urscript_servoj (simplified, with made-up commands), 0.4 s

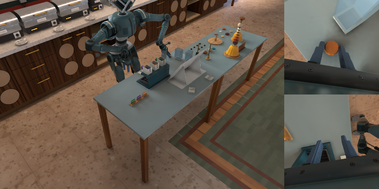R joints 94 69 -104 118 86 -80 -41, 389 -303 180, 1 0 -100, -100 1 -1, 48. L joints 69 67 -122 120 13 -72 129, 366 381 21, 46 41 -79, 66 -75 0, 37. Torso joints 442. Base. Camera 1736 -1385 1362, -55 52 -66, 70 71 -2
right: servoj([1.6437, 1.2113, -1.8222, 2.0611, 1.4985, -1.3907, -0.7102])
right: rq_move(145)
left: servoj([1.2019, 1.1644, -2.1374, 2.0893, 0.2264, -1.2612, 2.2491])
left: rq_move(170)
set_torso([0.442])
set_base([0.000, 0.000, 0.0000])

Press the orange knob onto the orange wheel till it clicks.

right: servoj([1.6437, 1.2120, -1.8222, 2.0619, 1.4983, -1.3906, -0.7100])
left: servoj([1.2110, 1.1800, -2.1338, 2.1109, 0.2311, -1.2706, 2.2374])
left: rq_move(223)
set_base([0.000, 0.000, 0.0001])
